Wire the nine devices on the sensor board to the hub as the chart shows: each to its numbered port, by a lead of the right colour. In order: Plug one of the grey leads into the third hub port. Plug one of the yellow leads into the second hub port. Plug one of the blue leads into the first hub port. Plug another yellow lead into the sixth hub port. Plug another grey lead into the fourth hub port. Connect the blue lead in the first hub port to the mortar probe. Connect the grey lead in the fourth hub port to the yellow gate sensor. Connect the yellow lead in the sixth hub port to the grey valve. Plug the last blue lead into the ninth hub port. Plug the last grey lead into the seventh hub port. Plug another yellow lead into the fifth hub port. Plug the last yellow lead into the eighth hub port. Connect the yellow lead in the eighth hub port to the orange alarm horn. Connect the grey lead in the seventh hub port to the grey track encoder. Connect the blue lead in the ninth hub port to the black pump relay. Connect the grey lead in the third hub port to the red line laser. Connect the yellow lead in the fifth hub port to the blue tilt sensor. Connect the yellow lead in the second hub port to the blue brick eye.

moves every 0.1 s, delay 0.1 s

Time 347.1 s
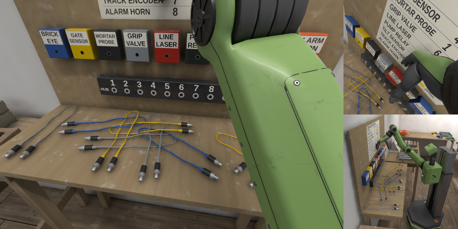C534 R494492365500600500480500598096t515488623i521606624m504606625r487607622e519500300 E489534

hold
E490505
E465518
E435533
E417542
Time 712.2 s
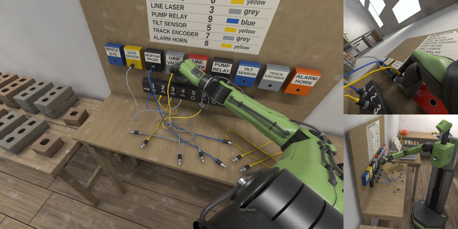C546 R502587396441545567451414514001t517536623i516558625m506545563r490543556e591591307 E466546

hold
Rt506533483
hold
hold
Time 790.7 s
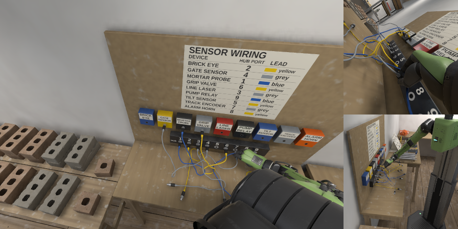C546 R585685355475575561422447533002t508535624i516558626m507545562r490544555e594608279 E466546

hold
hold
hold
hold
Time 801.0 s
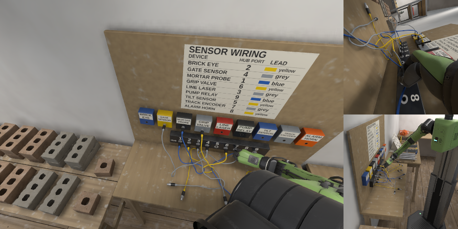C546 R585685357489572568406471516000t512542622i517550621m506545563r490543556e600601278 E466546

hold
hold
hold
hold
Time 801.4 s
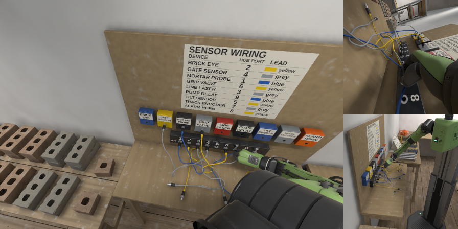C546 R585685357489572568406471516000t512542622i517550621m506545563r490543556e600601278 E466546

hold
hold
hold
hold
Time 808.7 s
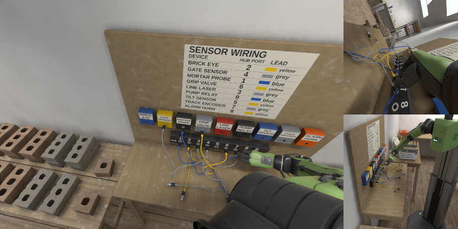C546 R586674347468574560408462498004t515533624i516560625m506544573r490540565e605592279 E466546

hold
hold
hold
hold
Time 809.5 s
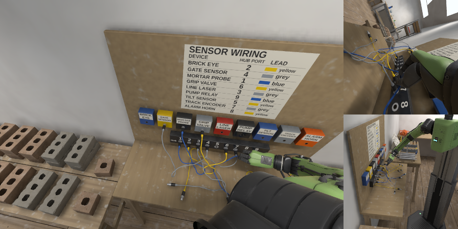C546 R586674347468574560408462498004t515533624i516560625m506544573r490540565e605592279 E466546

hold
hold
hold
hold
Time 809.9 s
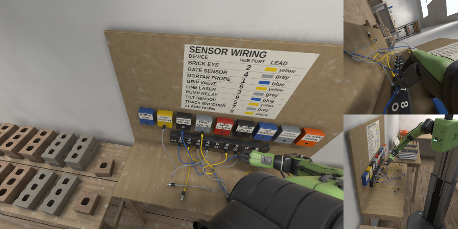C546 R586674347468574560408462498004t515533624i516560625m506544573r490540565e605592279 E466546

hold
hold
hold
hold
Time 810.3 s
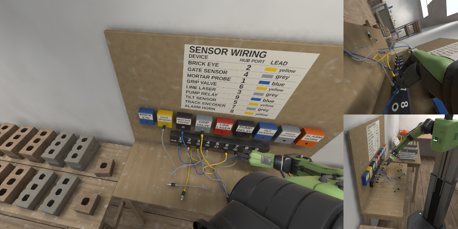C546 R586674347468574560408462498004t515533624i516560625m506544573r490540565e605592279 E466546

hold
hold
hold
hold
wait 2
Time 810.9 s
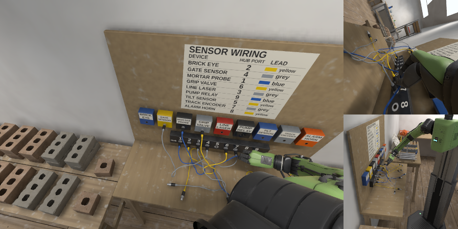C546 R586674347468574560408462498004t515533624i516560625m506544573r490540565e605592279 E466546

R500500491500498501500
R500501482499497502500
R500500478499496502500
R500498478499495502500t500495500i499505500m500500502r500500501
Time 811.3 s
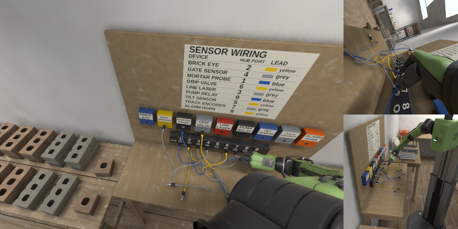C546 R586674342465574558408460495003t515533624i516560625m506544573r490540565e606592277 E466546

R500498481499496502500t500487500i499513500
R500498485500497502500t501486500i500514500
R500498492i500510500
hold
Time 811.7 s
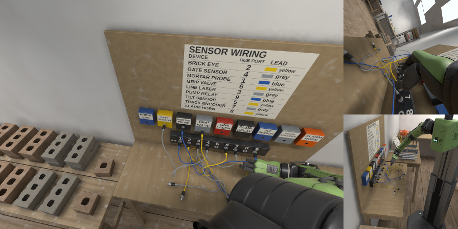C546 R586674335460573556410458491019t515523624i515571625m507544575r490540566e607591276 E466546

hold
hold
R501501506501503502500t500505500i500496500
R503502513502507504500
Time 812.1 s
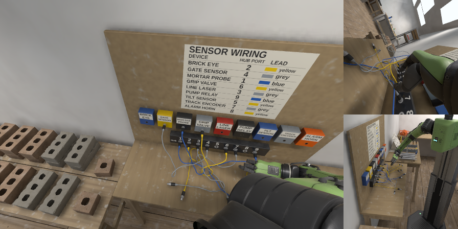C546 R587674335460572557410456491024t515519624i515574625m507544575r490540566e606592275 E466546

R504504519503510506500i500495500
R503505523504512507500t500503500i500496500
R501506522504511506500m500500499
R498506520503510505500t500510498i501489497m500500497r500500498
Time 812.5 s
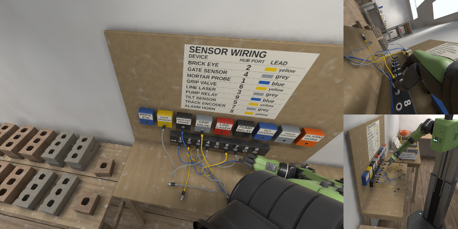C546 R588675345463565566415448503017t515524624i515569625m507544574r490540566e599602277 E466546

R495506517503508504500t500501500i500497500m499500500r500500501
R494505513502506503500t500510498i501489498m500500499r500500499
R496503507501504502500t499496501i499505501m500500502r500500501
Ri499505501m500500501
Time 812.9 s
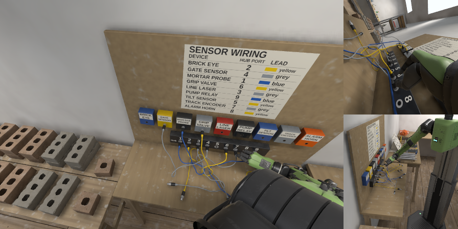C546 R586677350465561571418444508006t515531623i516561624m506543573r490540565e595607280 E466546

hold
Rt500498501
R500500500500500499500
R500502504500500496500
R500504507499501493500
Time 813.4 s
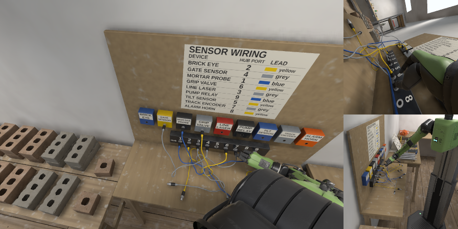C546 R586677351466561571418444509015t514526624i515568625m506543574r490540566e594607280 E466546

R499506508498502492500
R499507508499502492500
R498507507499502492500
R497507507499502493500
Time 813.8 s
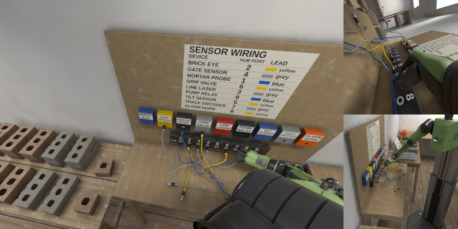C546 R586680354474566571412453511014t515526625i515568625m506543574r490540566e596605279 E466546

R497506507499502494500
R498505506499502494500
R499504505500502495500
R498504503500501496500
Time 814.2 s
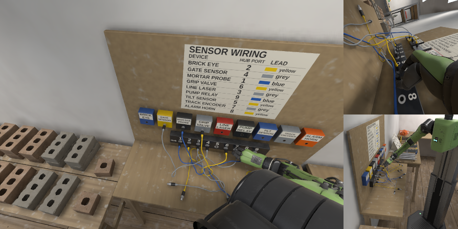C546 R585683357484569570408463515014t515526625i515568625m506543574r490540566e598604279 E466546

R498502502
hold
hold
R500500500
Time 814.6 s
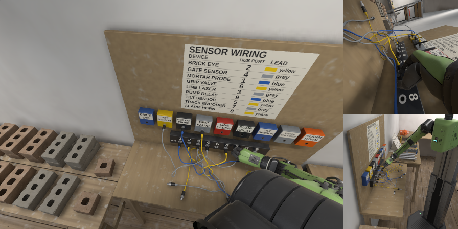C546 R585684358486569571407466516014t515526625i515568625m506543574r490540566e598603279 E466546

hold
R500500500500500500500
Rt500506500i500495500
R500501499
Rt500506500i500494500
Rt501505500i501494500
Rt501505500i501494500
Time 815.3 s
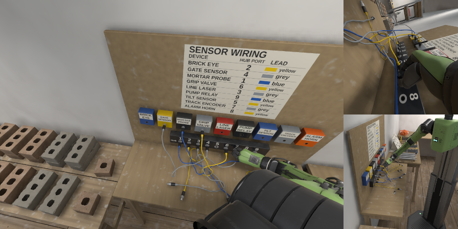C546 R585684358486569571407466516006t515532625i515562626m506543574r490540566e598604278 E466546

Rt500501500i500498500
Rt501510496i502489496m500500499r500500499
Rt502521492i504479491m500500497r500500497
Rt503528488i505472487
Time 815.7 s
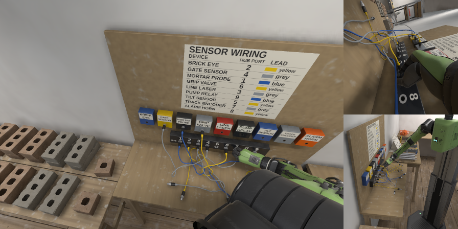C546 R585684358486569571407466516003t515534624i516560626m506544574r490540565e598604278 E466546

Ri504474487m500500497r500500497
R500500499500500499500t503532485i504469484m500500497r500500497
R500500501500501498500t505534483i506466482m500500497
R502500504500501498500t504528488i505473487m500500497r500500497
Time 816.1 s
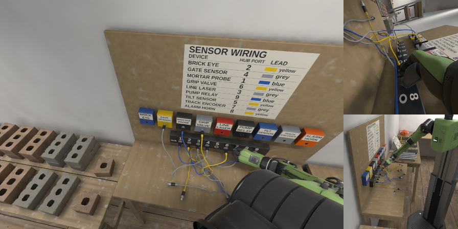C546 R585684358487570571407466516001t515535624i516559625m506544570r490540561e598604278 E466546

R502500507500501497500t503522492i503478491m500500497
R503500509500502496500t503525490i504474489m500500497r500501497
R503500511500502496500t503529487i504471486m500500497
R501500510500501497500t501531485i500467482m500500497r500501498
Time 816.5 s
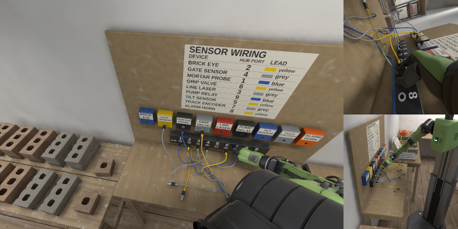C545 R586684360491570571406470518001t518536624i521560626m506544566r490541558e599603280 E466546

R501499510t503533483i504463479r500501498
R502500508i506464480m500501498
R501500505501500501500r499501499
R501499501501499503500
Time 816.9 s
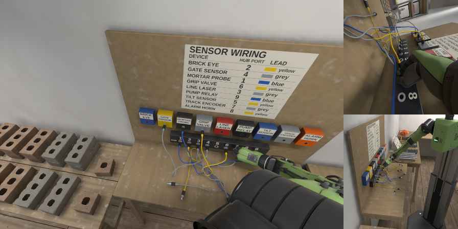C545 R586684361492570571406472518000t517537623i517560626m506544563r490542556e599603280 E466546

R500499499500499504500
R499499497500499504500
hold
Rt504531485i506467483
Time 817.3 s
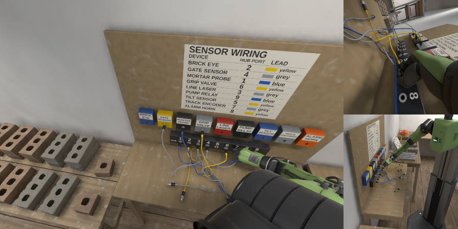C546 R585684358488570571407467516001t516536624i516560626m506545563r489543556e598603278 E466546

R499499498t504532484i507466482
Rt505534482i507465480
Rt503527488i505472487
Rt501509497i502490497
Rt500499500i500501500
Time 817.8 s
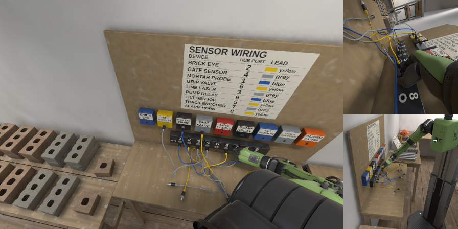C546 R585684358487570571407467516001t516536624i516560626m506545563r489543556e598603278 E466546

Rt500498500i500502500
Rt500497500i499503500
Rt500497500i499504500
Rt500492500i499507500m500499505r500498504
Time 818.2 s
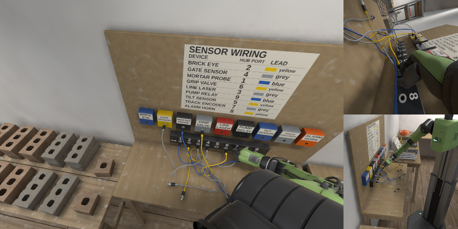C546 R585684358487570571407466516006t515533624i516563626m506545563r489543556e598604279 E466546

Rt500493500i500504499m500499504r501497506
Rm500499508r501498508
Rt500499500
R500499499m500501504r500500504
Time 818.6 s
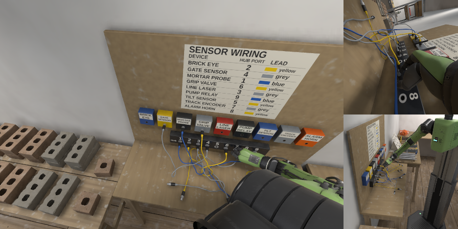C546 R585684358487570571407466516015t515526624i515568625m506543568r490540561e598604279 E466546

R501495494500497501500m500500502
R503490488498494502500m500500502r500500502
R509488483495493502500m500500502
R514488480491494501500m500500502
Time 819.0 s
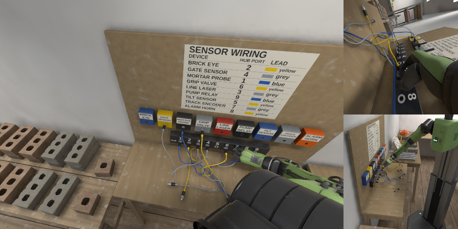C546 R586681355482571568407465512015t515526624i515568625m506543572r490540566e601600278 E466546

R516490480486497500500
R516493483483500499500
R518496484483502497500
R521499485483504495500
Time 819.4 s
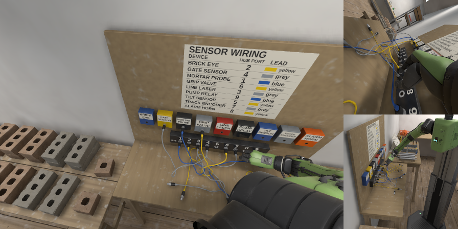C546 R592679347480582554407467514015t515526624i515568625m506543574r490540566e605592279 E466546

R524500486484506494500
R526501487485507493500
R527502489486509492500
R528503492488511491500
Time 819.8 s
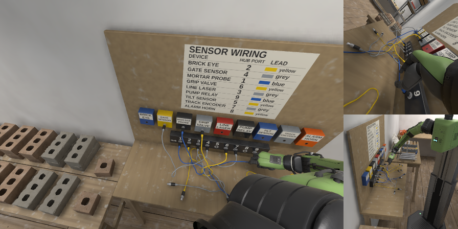C546 R603679340491594533406481528015t515526624i515568625m506543574r490540566e609583281 E466546

R529504494490512490500
R529505495491513490500
R529504496493514490500
R530504496494514489500
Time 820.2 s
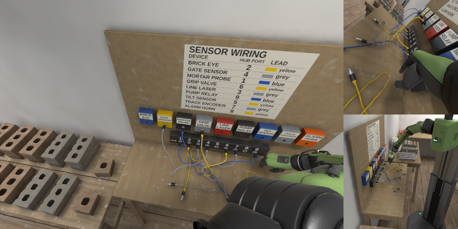C546 R617681337509598517411500546015t515526624i515568625m506543574r490540566e611578283 E466546

R530504496495514489500
R528504496497514490500
R526503496498514490500
R524503496499513491500
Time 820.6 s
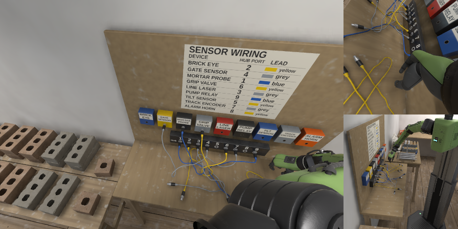C546 R630683335526596506425516564015t515526624i515568625m506543574r490540566e611575283 E466546

R519501498500510493500
R514500499500508494500
R508500500
hold
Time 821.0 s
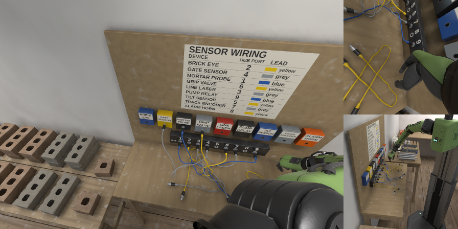C546 R639683333537593500438525575015t515526624i515568625m506543574r490540566e611575283 E466546

hold
hold
B495500503
B483500513
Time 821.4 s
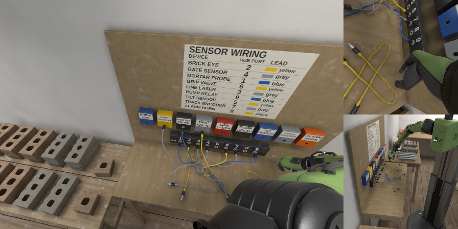C546 R640683333538592500439525575015t515526624i515568625m506543574r490540566e612575282 E466546

B468499526
R501499497 B458499534
B457499533
B465499527
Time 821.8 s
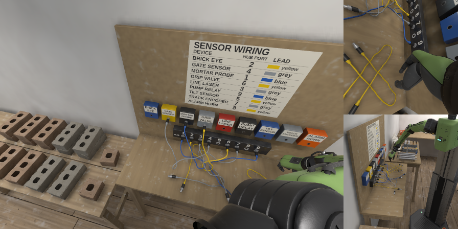C545 R640683334538592500439525575015t515526624i515568625m506543574r490540566e611575284 E466546

B481500516
R498501504 B495500511
B501500520
R497499503 B501500533
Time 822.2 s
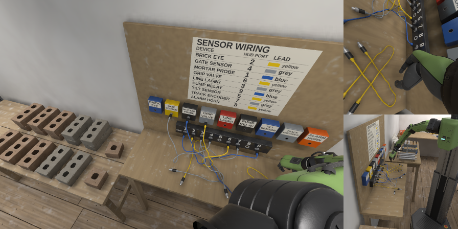C546 R640684333538593500439525575015t515526624i515568625m506543574r490540566e611575282 E466546

R498499500 B500500534
R500499498 B500500521
R502500497
hold
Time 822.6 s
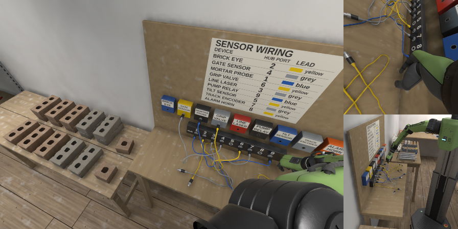C546 R640683333538592500439525575015t515526624i515568625m506543574r490540566e612575283 E466546

hold
hold
R500500500
R503501499500504498500
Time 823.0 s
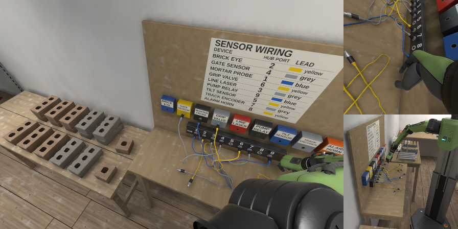C546 R640684333538592500439525575015t515526624i515568625m506543574r490540566e612575282 E466546

R506503499501508496500
R509505499502511494500
R511506497502513492500
R512505495502515491500
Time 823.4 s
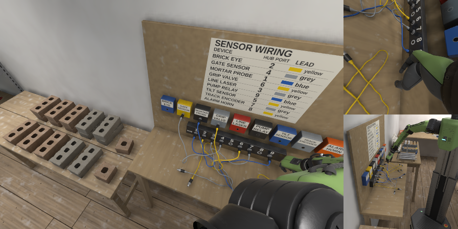C546 R643685333544590496451528583015t515526624i515568625m506543574r490540566e612575282 E466546

R512504493503516491500
R512504492503517492500
R510502492504516492500
R509502490504516492500
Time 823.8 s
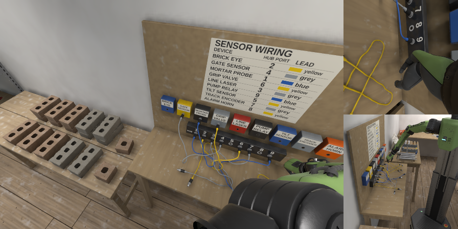C546 R649687329553584488476528593015t515526624i515568625m506543574r490540566e612577279 E466546

R509501487504516492500
R509501485504516493500
R508500483505517493500
R506501481505517494500
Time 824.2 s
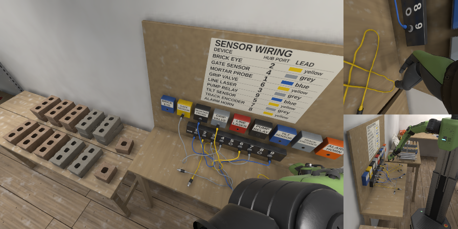C546 R654687322558578478507523597015t515526624i515568625m506543574r490540566e612579276 E466546

R505501479505516495500
R507502477506517495500
R507503476506517496500
R504505476506517497500
